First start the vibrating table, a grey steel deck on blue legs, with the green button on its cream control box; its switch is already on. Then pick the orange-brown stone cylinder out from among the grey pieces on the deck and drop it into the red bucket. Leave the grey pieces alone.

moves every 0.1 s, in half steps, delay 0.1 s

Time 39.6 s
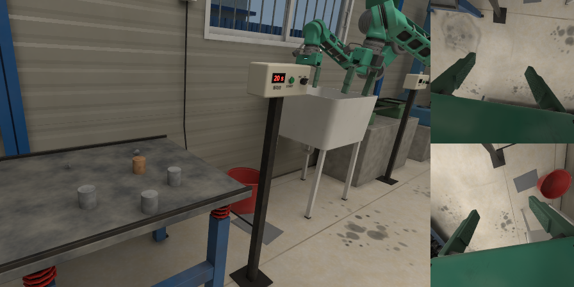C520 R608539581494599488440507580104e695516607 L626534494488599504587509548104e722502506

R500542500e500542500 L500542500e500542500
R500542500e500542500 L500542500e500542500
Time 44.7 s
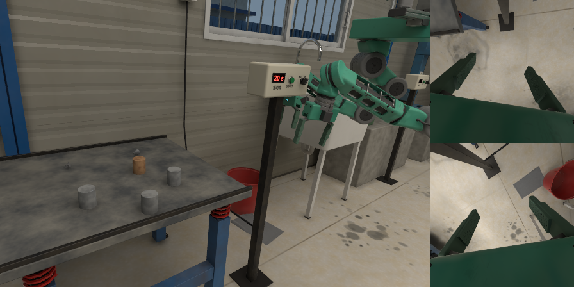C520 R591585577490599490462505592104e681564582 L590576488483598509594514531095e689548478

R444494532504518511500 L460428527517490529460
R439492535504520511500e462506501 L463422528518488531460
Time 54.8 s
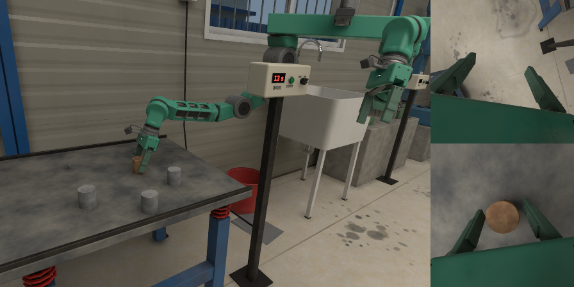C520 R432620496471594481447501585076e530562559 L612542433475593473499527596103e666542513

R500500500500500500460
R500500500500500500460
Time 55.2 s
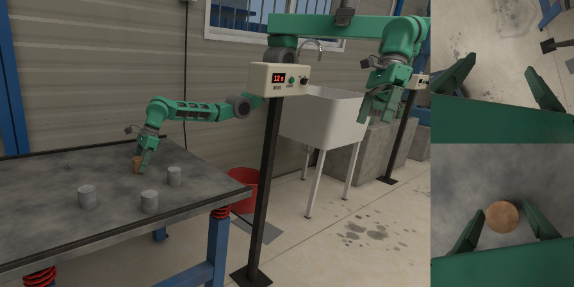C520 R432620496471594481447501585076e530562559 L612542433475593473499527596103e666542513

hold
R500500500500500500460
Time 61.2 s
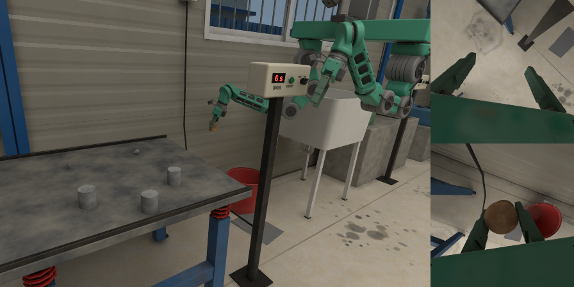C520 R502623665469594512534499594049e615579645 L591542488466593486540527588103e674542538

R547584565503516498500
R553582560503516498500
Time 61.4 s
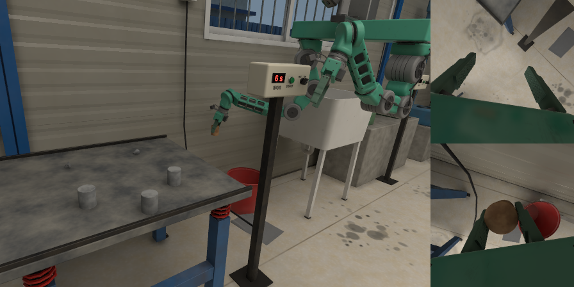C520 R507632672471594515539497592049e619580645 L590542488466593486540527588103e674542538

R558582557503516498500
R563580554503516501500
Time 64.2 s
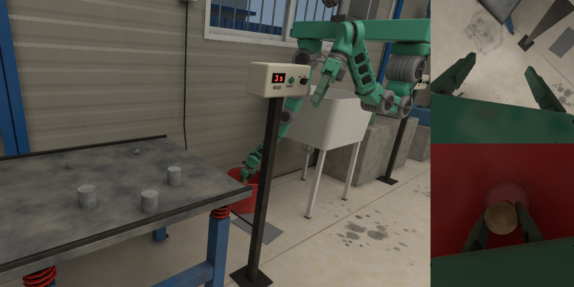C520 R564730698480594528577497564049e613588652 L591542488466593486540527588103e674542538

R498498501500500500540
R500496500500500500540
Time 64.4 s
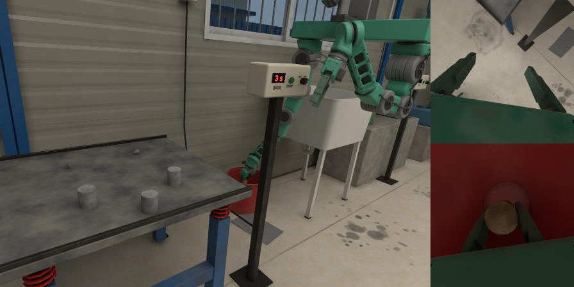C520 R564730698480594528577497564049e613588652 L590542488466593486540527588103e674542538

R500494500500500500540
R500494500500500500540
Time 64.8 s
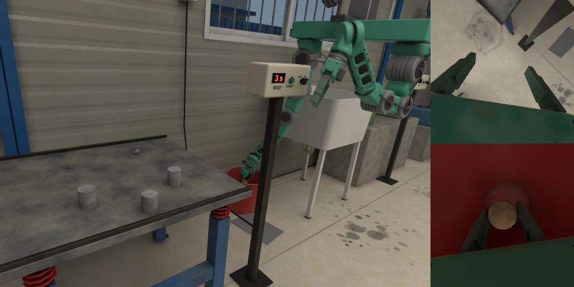C520 R563729698480594528577497563059e616588650 L590542488466593486540527588103e674542538

R506454499502500499540
R509438492
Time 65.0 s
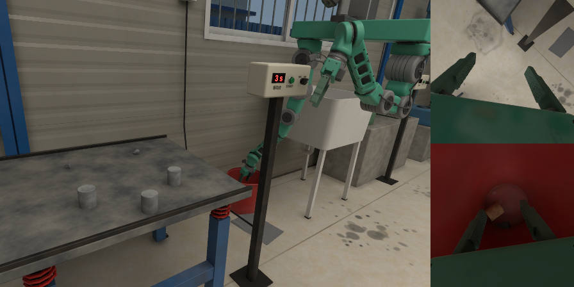C520 R564726698481594528577497563077e621589646 L590542488466593486540527588103e674542538

R513418486
R515406478
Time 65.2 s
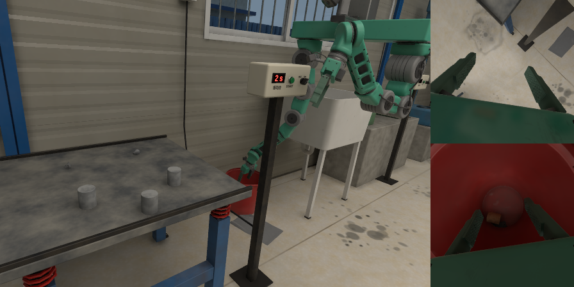C520 R565719697481594529577496563095e629588640 L590542488466593486540527588103e674542538

R519402468
R523404459498498501500
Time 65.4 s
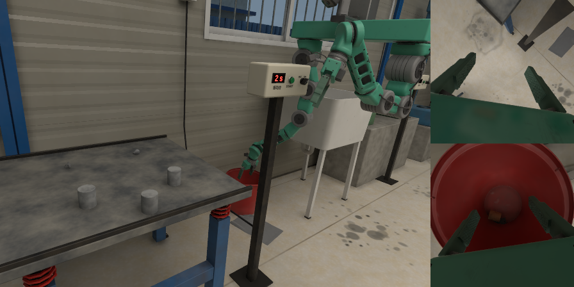C520 R566709695481594529577496563104e638585634 L590542488466593486540527588103e674542538

R528410452
R533414449
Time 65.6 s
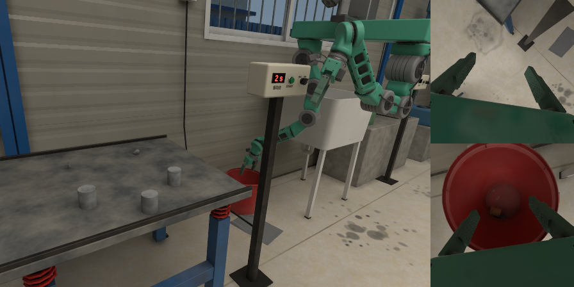C520 R569699690481594528577497564104e646582629 L590542488466593486540527588103e674542538

R536420450
R536426454
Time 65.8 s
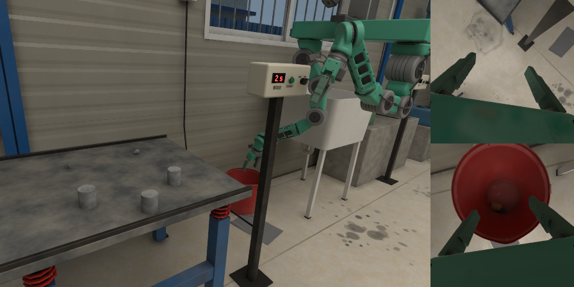C520 R572691685480594528577497564104e654578626 L590542488466593486540527588103e674542538

R527438463
R520454475
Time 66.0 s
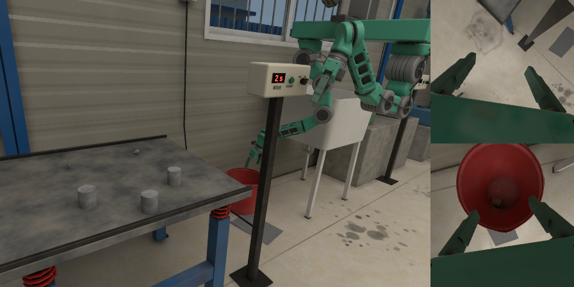C520 R576683681481594528577497564104e660574625 L591542488466593486540527588103e674542538

R509474488
hold
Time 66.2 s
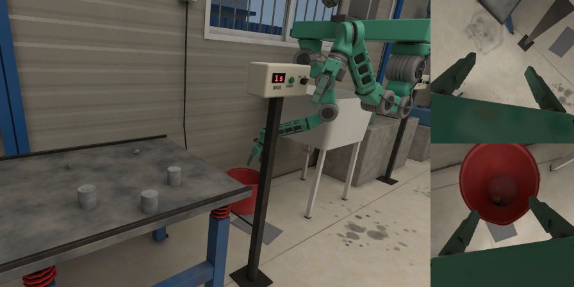C520 R577679678480594528577497564104e663572624 L591542488466593486540527588103e674542538

R500500500
hold
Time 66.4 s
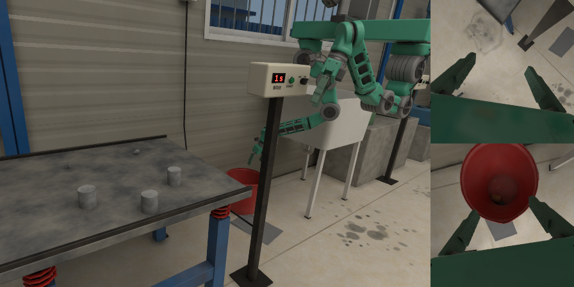C520 R577678678480594528577497564104e663572624 L590542488466593486540527588103e674542538

hold
hold
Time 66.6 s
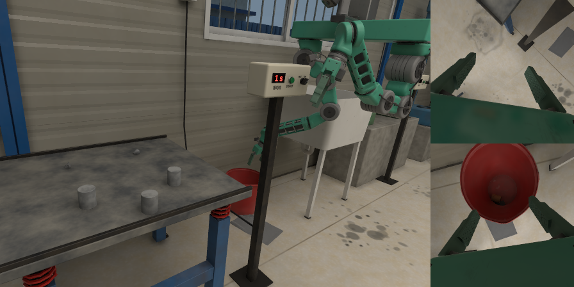C520 R578679678480594528577497564104e663572624 L590542488466593486540527588103e674542538

hold
hold
hold
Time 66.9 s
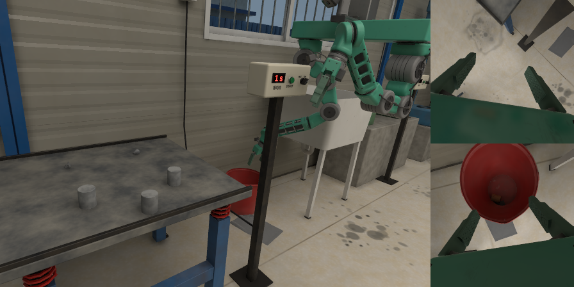C520 R578679678480594528577497564104e663572624 L590542488466593486540527588103e674542538

hold
hold
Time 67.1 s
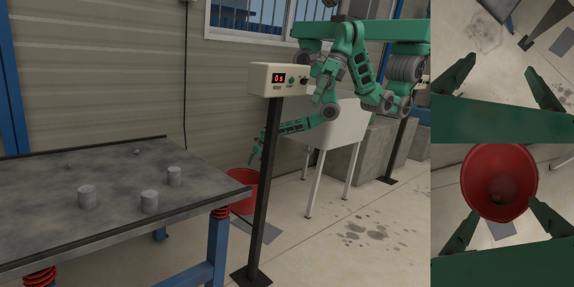C520 R578679678480594528577497564104e663572624 L590542488466593486540527588103e674542538

hold
hold
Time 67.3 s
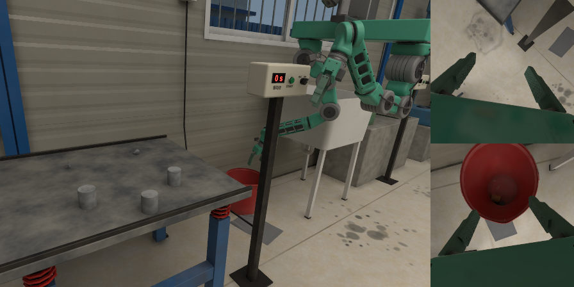C520 R578679678480594528577497564104e663572624 L590542488466593486540527588103e674542538

hold
hold
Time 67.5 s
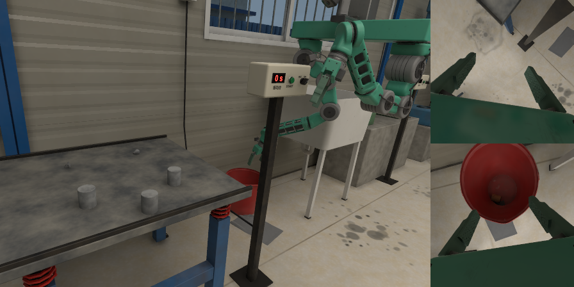C520 R578679678480594528577497564104e663572624 L590542488466593486540527588103e674542538

hold
hold
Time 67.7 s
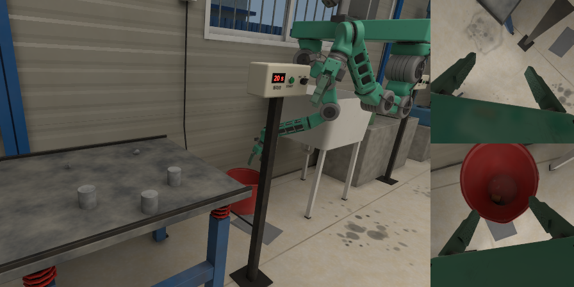C520 R578679678480594528577497564104e663572624 L590542488466593486540527588103e674542538

hold
hold
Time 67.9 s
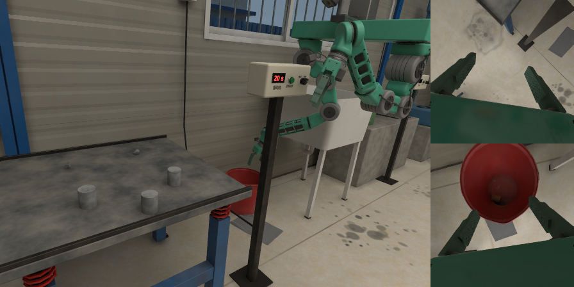C520 R578679678480594528577497564104e663572624 L590542488466593486540527588103e674542538

hold
hold
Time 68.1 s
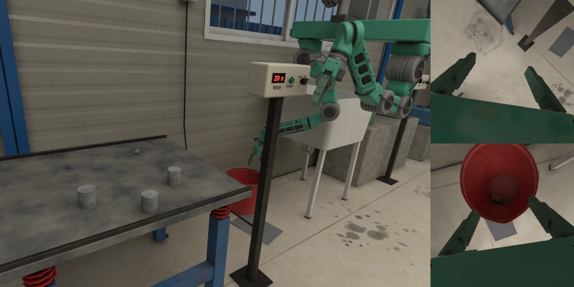C520 R578679678480594528577497564104e663572624 L590542488466593486540527588103e674542538

hold
hold
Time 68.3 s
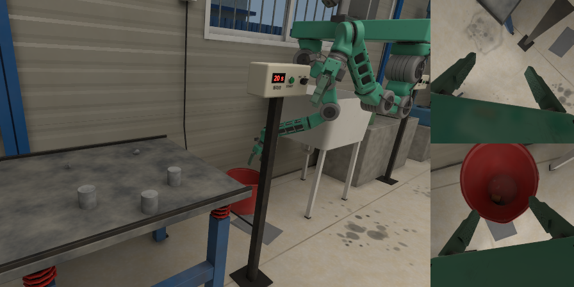C520 R578679678480594528577497564104e663572624 L590542488466593486540527588103e674542538

done
